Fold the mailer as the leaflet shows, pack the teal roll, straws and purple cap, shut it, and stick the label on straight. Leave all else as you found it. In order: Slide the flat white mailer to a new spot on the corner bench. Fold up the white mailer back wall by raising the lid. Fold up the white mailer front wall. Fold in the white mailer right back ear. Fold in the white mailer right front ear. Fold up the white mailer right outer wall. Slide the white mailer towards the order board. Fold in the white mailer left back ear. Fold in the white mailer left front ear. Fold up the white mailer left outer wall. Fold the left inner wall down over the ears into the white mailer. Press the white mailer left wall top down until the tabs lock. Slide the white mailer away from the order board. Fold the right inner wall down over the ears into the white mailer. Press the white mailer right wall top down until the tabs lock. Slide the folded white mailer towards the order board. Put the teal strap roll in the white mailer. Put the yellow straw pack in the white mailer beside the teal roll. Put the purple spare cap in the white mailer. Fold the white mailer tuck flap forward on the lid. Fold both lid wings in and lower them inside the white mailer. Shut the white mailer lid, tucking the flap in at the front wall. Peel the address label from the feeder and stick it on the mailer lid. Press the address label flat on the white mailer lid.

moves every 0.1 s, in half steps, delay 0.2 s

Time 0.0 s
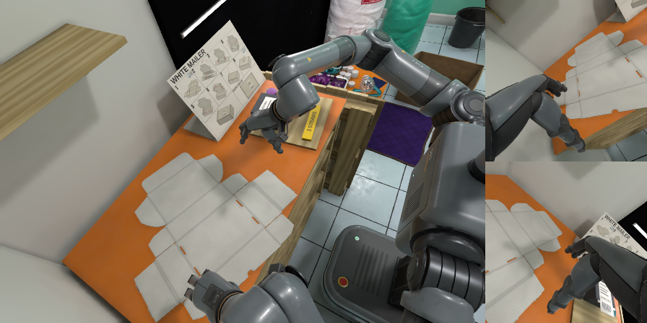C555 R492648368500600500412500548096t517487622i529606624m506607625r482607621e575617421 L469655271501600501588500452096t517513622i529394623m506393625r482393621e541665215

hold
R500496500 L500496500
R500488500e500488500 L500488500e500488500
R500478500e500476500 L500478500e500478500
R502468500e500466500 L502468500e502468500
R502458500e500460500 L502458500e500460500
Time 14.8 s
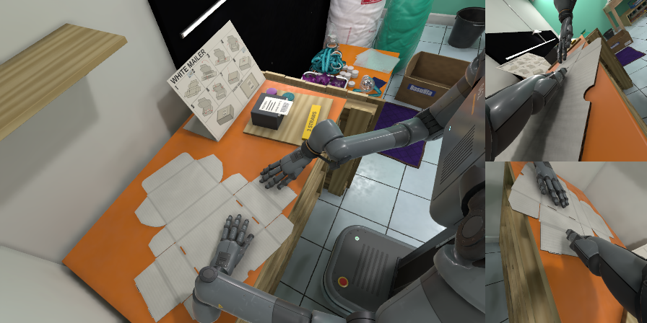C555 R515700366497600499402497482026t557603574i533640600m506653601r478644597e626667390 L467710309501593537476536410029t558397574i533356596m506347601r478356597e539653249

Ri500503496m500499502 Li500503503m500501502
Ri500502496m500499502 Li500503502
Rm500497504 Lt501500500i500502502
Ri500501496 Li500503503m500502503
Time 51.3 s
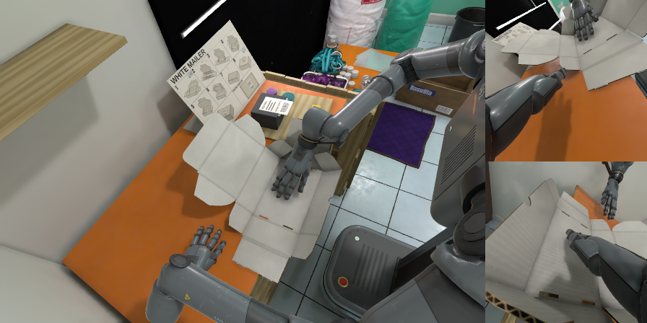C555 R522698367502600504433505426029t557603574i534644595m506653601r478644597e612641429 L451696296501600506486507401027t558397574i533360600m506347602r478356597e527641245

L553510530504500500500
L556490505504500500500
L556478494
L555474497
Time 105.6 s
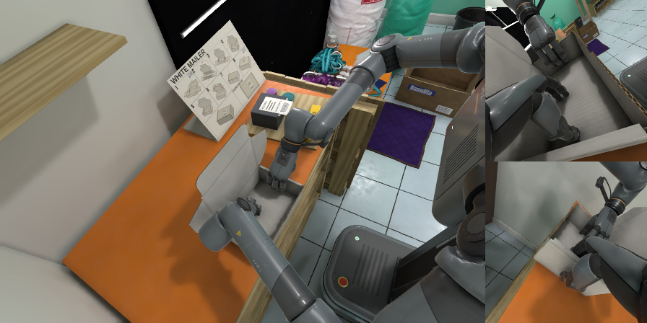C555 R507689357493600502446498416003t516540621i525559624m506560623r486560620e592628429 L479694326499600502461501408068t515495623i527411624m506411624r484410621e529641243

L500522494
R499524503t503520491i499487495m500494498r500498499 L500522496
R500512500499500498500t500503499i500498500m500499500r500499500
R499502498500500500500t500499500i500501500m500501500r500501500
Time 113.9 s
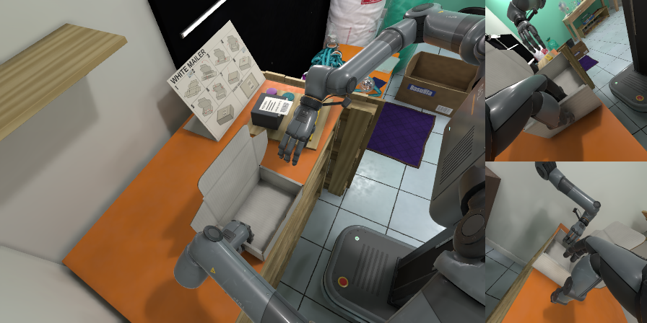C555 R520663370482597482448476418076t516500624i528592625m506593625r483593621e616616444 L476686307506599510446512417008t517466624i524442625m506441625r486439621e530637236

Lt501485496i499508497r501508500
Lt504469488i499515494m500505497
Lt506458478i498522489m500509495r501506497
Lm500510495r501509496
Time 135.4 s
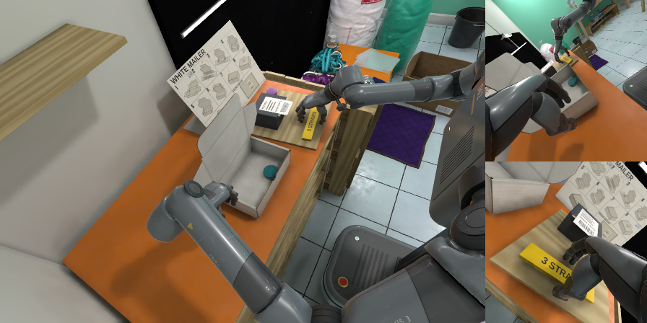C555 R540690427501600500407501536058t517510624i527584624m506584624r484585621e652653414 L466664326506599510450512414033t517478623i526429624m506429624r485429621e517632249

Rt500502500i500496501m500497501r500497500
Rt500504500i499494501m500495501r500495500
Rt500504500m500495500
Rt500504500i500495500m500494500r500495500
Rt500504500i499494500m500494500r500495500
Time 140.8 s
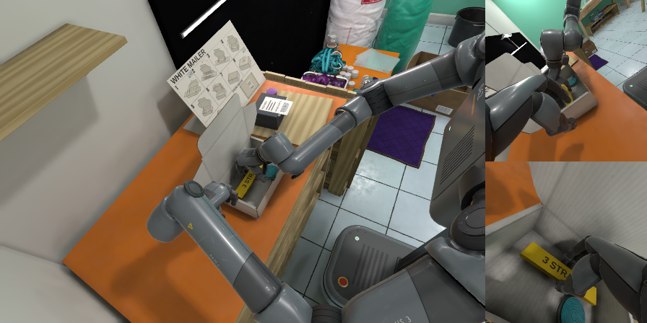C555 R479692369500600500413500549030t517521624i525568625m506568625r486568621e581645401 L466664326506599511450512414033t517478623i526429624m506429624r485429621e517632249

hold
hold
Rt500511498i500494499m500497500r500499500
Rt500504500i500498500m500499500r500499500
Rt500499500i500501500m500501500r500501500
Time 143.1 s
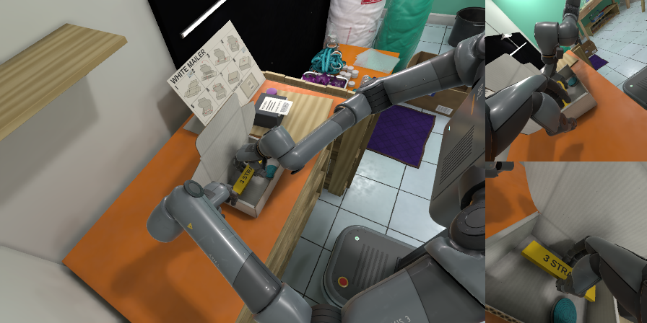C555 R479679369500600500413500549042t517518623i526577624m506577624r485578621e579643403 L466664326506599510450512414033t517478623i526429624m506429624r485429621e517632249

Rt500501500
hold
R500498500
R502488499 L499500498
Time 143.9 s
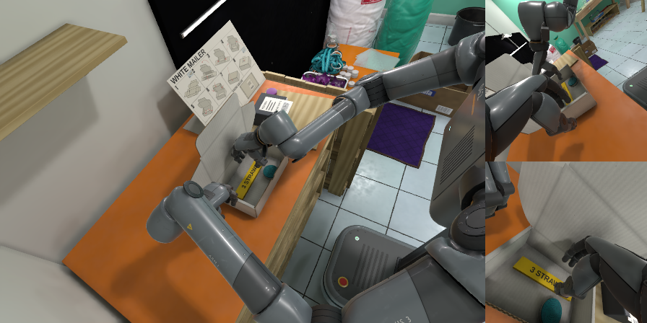C555 R482669371500600500412500547046t517516623i526578624m506578624r485578621e580641407 L466664325506599511450512414033t517478623i526429624m506429624r485429621e517632249

R573486567499482498500
R573494567499480498500e583502565
R573494567500480500500e589496563
R572494570500482500500e593492557
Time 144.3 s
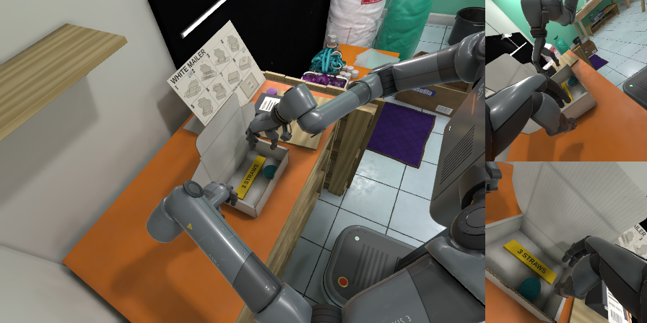C555 R497664385500600500406500535046t517516623i526578624m506578624r485578621e596642421 L466664326506599511450512414033t517478623i526429624m506429624r485429621e517631249

R569494573499482498500
R561494579499480498500
R546496585499480498500
R525498591499482498500
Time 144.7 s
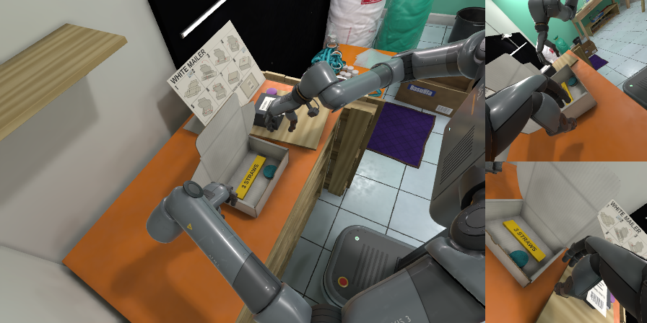C555 R512663401499600500402500521046t517516623i526578624m506578624r485578621e616640431 L466664326506599511450512414033t517478623i526429624m506429624r485429621e517632249

R507498596500484500500
R491498599500486500500
R483498600500488500500
R480498599500488500500
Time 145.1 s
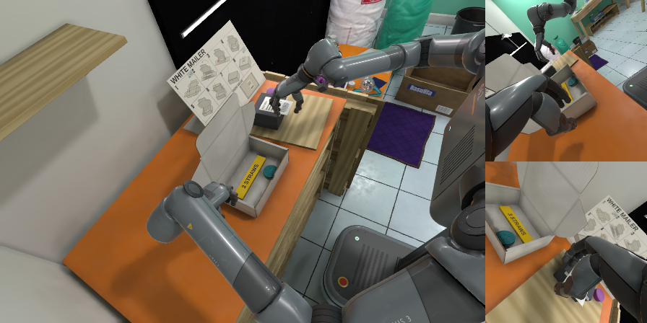C555 R514662421500600500400500508046t517516623i526578624m506578624r485578621e626633437 L466664326506599511450512414033t517478623i526429624m506429624r485429621e517632249

R480500599502486499500
R480498599502486499500
R479498597500488500500
R479498597500488500500
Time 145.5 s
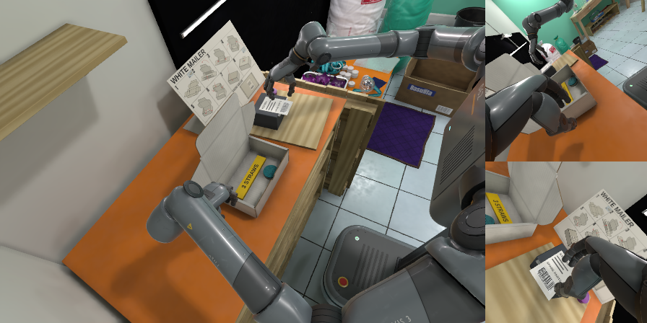C555 R510662443500600500400500498046t517516623i526578624m506578624r485578621e623627440 L466664326506599511450512414033t517478623i526429624m506429624r485429621e517632249

R478500598501486502500
R478500598501486502500
R482508592502488499500
R485530575502490499500
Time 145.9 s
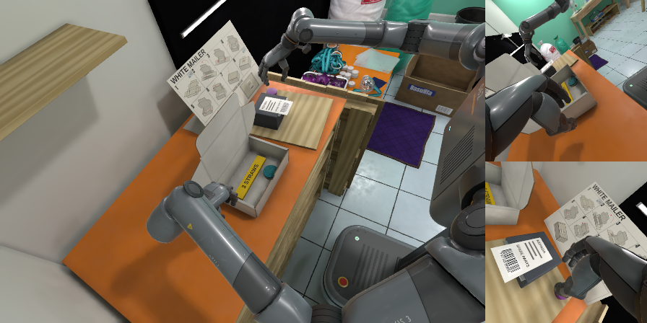C555 R505662464500600499401500488046t517516623i526578624m506578624r485578621e613623440 L466664326506599510450512414033t517478623i526429624m506429624r485429621e517632249

R491546551501492502500
R495532526
R499510507502500499500
R502500499
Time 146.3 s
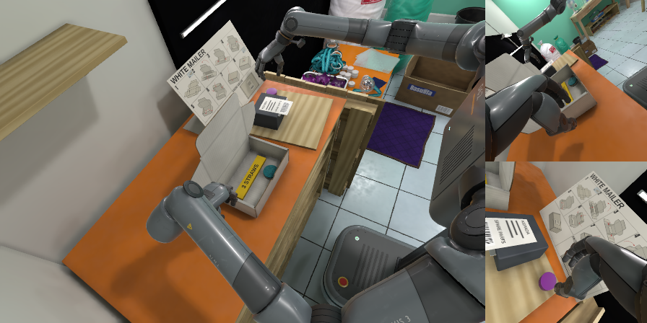C555 R503669476500600499402499482046t517516623i526578624m506578624r485578621e603622438 L465664326506599510450512414033t517478623i526429624m506429624r485429621e517632249

hold
hold
R496540500t500498500i500501500m500501500r500501500
R493578499t500493500i501507500m500507500r499507500
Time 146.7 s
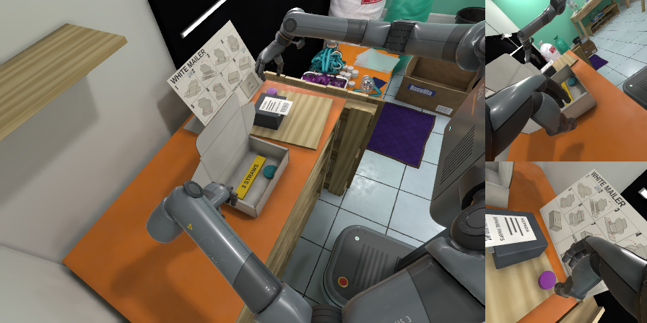C555 R503669476500600500402500482046t517516623i526578624m506578624r485578621e603621438 L466664325506599511450512414033t517478623i526429624m506429624r485429621e517632249

R495588498t500489500i501511500m500511500r499511500
R497572499
R500554500t500494500
R502538499
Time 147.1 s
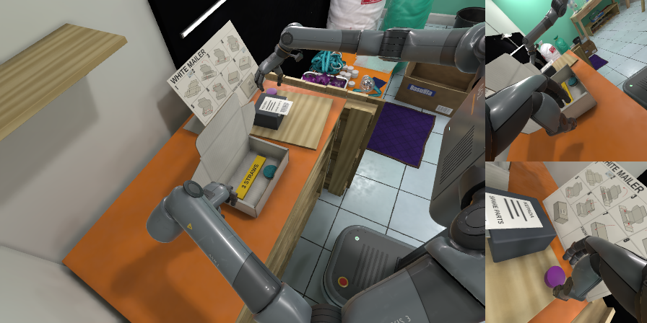C555 R502685475500600499402500482065t517506624i527588624m506588624r484588621e599626434 L465664326506599510450512414033t517478623i526429624m506429624r485429621e517632249

R500520500
hold
hold
Rt500504500i500496500m500497500r500497500
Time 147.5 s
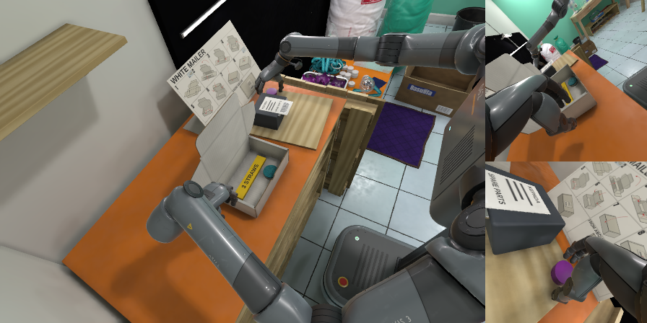C555 R502690475500600500402500482068t516504624i527589624m506589624r484589621e597627433 L466664325506599511450512414033t517478623i526429624m506429624r485429621e517632249

Rt500506500i499494500m500495500r500495500
Ri499494500m500495500r500495500
Rt500505500i499494500m500495500r500495500
Rt500505500i499494500m500495500r500495500
Ri499494500m500500501r500495500
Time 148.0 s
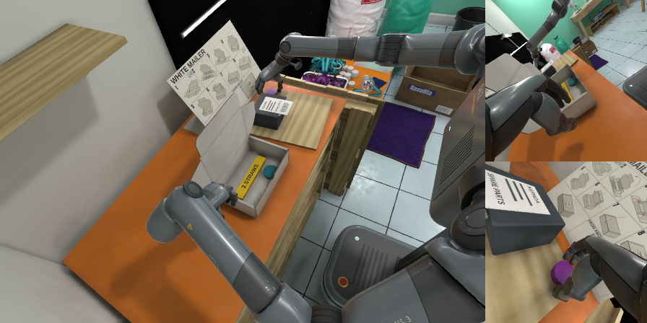C555 R502690475500600500402500482058t517510624i527584624m506584624r484584621e597627433 L466664325506599511450512414033t517478623i526429624m506429624r485429621e517632249

Rt500504500i499495500r500495500
Rt500504500i500495500r500495500
Rt500504500m500500499r500495500
Rt500504500i500495500r500495500
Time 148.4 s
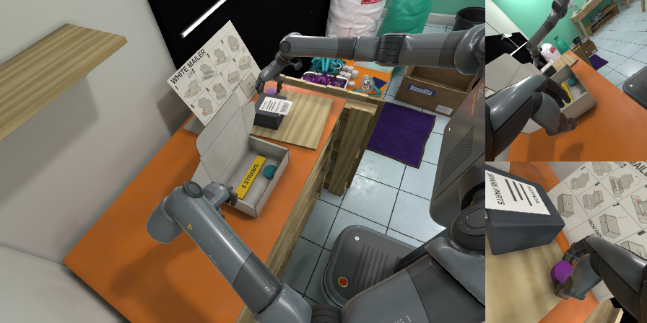C555 R502690475500600500402500482051t517514624i526579624m506584625r485577621e597627433 L466664325506599511450512414033t517478623i526429624m506429624r485429621e517632249

Rt500504500r500495500
Rt500504500i500495500r500495500
Rt500504500r500495500
Rt501500500i500499500r500504500
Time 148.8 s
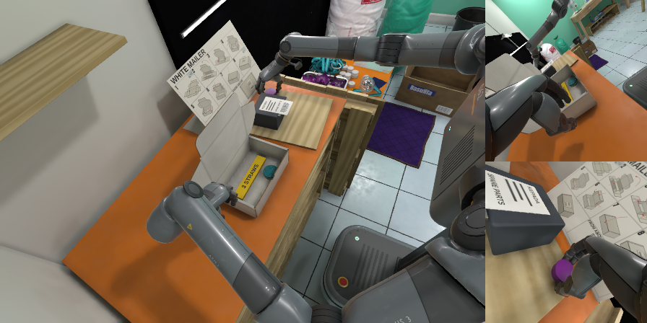C555 R502690475500600500402500482046t517518624i526576625m506584624r485571621e597627433 L466664325506599511450512414033t517478623i526429624m506429624r485429621e517632249

Rt501505499i500497499m500498500
Rt501510498i500494499m500497500
Rt501512498i499492499m500496500
hold
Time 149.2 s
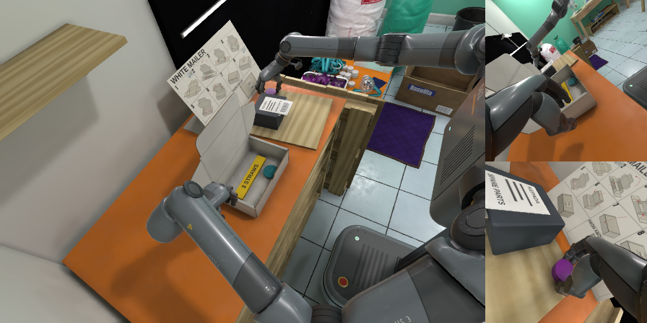C555 R502690475500600500402500482043t517520623i526576624m506583624r485574621e597627433 L466664325506599511450512414033t517478623i526429624m506429624r485429621e517632249

Rt501511499i499490499m500496500r500499500
Rr500498500
Ri499489498m500497499
R500496500t502511498r500498500
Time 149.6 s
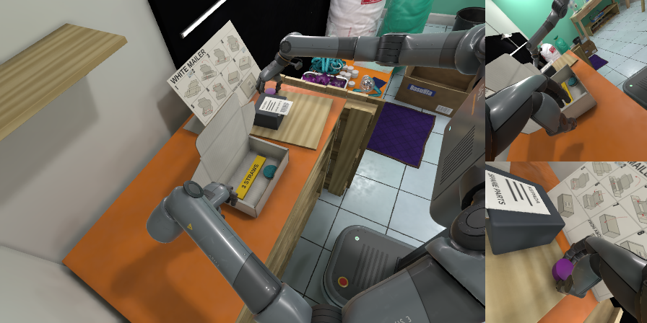C555 R502690475500600500402500482040t516522623i526577625m506579624r485574621e597627433 L466664325506599511450512414033t517478623i526429624m506429624r485429621e517632249

R500460500
R500416500
R501394497e527468528
R502398488500498500500e525466524
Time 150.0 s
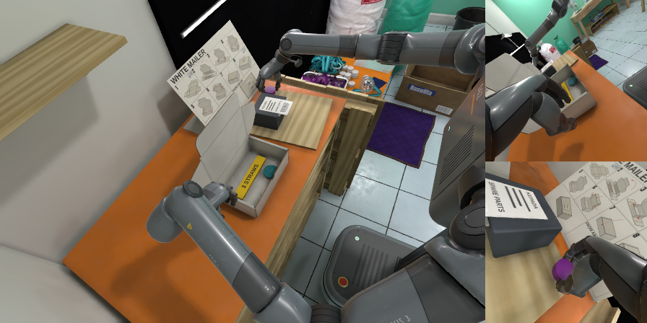C555 R502682476500600500402500482039t516522624i526576625m506577623r485572621e600626435 L465664326506599510450512414033t517478623i526429624m506429624r485429621e517632249

R507416465500494500500
R515442436500488500500
R521470414498484501500
R523488404498482501500
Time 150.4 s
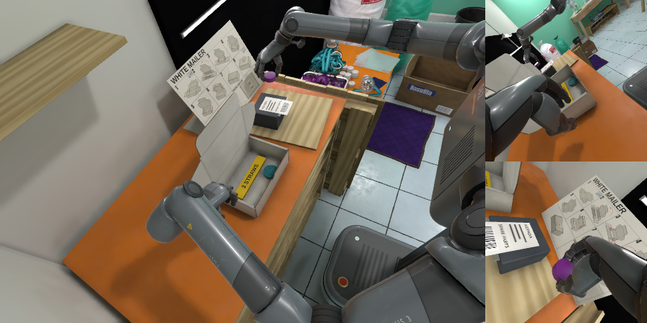C555 R504664468500600501403500478039t516522623i526576625m506577623r485572621e608621440 L466664326506599510450512414033t517478623i526429624m506429624r485429621e517632249

R525500399499482498500
R523502398499482498500
R524500399498482501500t503511498i499488499
R524500399498482501500
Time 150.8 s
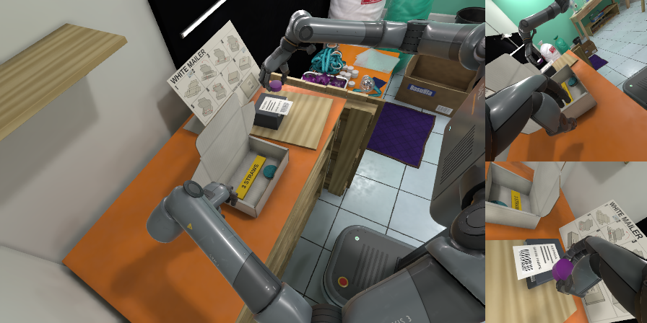C555 R509662447500600501406501465039t516522623i526576625m506577623r485572621e617625440 L466664326506599510450512414033t517478623i526429624m506429624r485429621e517632249

R524500399497482499500
R524500399497482499500
R521502398499482498500
R515502399500480500500
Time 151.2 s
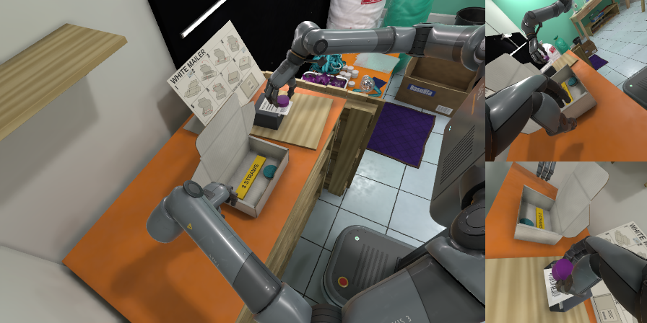C555 R513662425500600500412500453039t516522624i526576625m506577623r485572621e622627440 L466664326506599510450512414033t517478623i526429624m506429624r485429621e517632249

R502502400498480501500
R490506398497480499500
R475506402500478500500
R463508405500478500500
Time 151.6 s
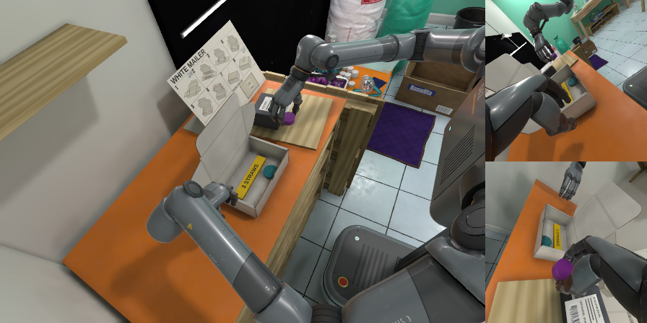C555 R514663403500600500420500441039t516522624i526576625m506577623r485572621e618631437 L466664326506599510450512414033t517478623i526429624m506429624r485429621e517632249

R452510409500480500500
R449510413498480501500
R447510414498478501500
R447510414500478500500
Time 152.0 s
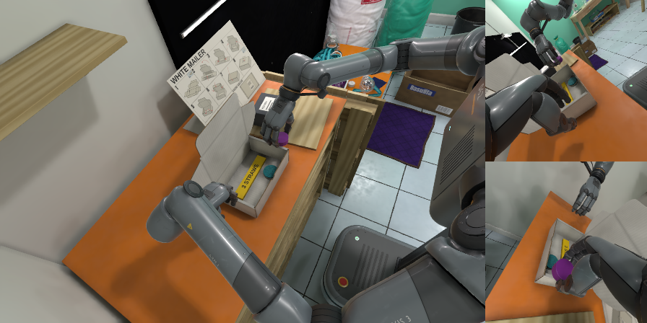C555 R505665383500600500430500429039t516522624i526576625m506577623r485572621e602634431 L466664326506599510450512414033t517478623i526429624m506429624r485429621e517632249

R447510414501478502500
R447510414499480503500
R446510412498480501500
R451510418500480500500
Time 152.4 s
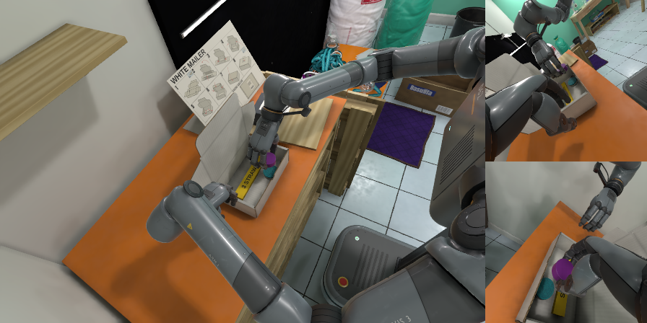C555 R493668364500600500443500418039t516522624i526576625m506577623r485572621e585633421 L466664326506599510450512414033t517478623i526429624m506429624r485429621e517632249

R471506449501488502500
hold
R501498502
hold
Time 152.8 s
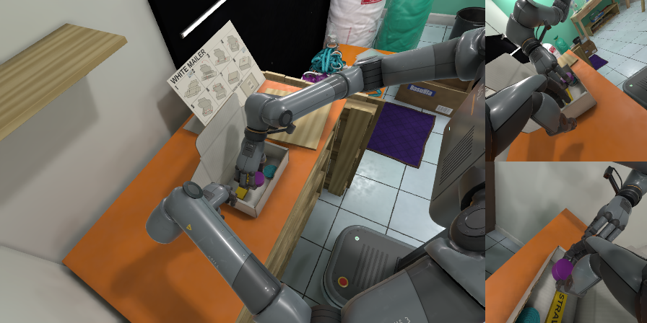C555 R486669352501600501451501413039t516522624i526576625m506577623r485572621e575631412 L465664325506599511450512414033t517478623i526429624m506429624r485429621e517632249

R501504502
R498530501
R496558502
R497572503
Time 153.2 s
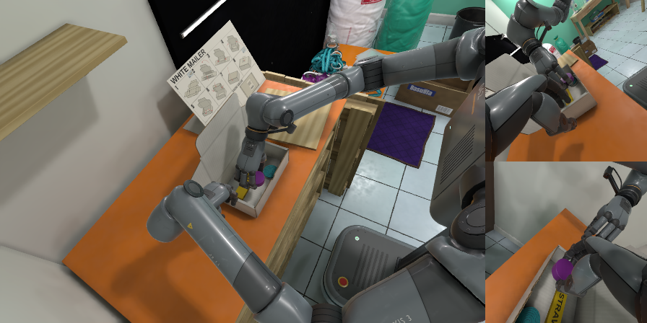C555 R486671353500600500450500413039t516522624i526576625m506577623r485572621e576632412 L466664326506599510450512414033t517478623i526429624m506429624r485429621e517632249

R497570503
R499560503499498503500
R500550500
R500538500500500500500
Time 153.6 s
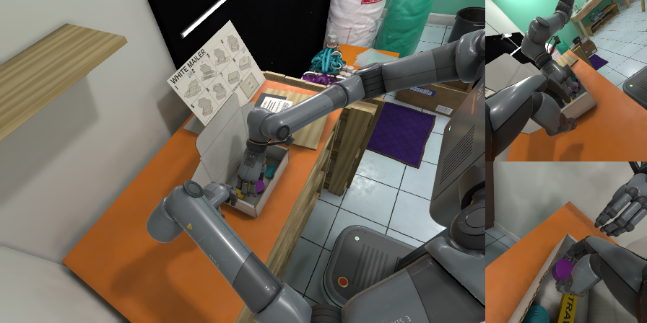C555 R485686353500600500451500413039t516522624i526576625m506577623r485572621e577636409 L466664326506599510450512414033t517478623i526429624m506429624r485429621e517632249

R500526500
R501516502
hold
hold
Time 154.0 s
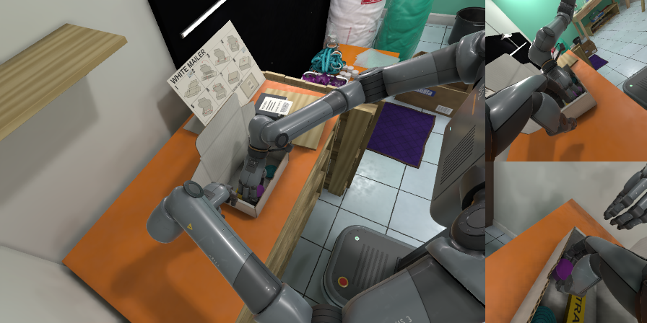C555 R485691353498600499451499413039t516522624i526576625m506577623r485570620e577638407 L466664325505599511450512414033t517478623i526429624m506429624r485429621e517631249

hold
Rt501506499i499493499r500501501
Rt500501500i500499500r500500501
Rt500499500i500501500m500501500r500501500
Rt500499500i500502500m500502500r500502500
Rt500498500i500502500m500503500r500504501
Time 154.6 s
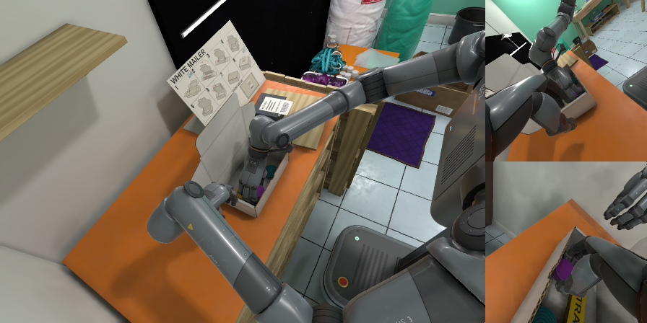C555 R485691353498600499451498413041t516520624i526578625m506578623r485570619e578638407 L466664325506599511450512414033t517478623i526429624m506429624r485429621e517632249

Rt500497500i500503500m500504500r500504501
Rt500491500i501506500m500508501r499511502
Ri500504500m500505501r499515502
Rt501494500m500502501r499517502
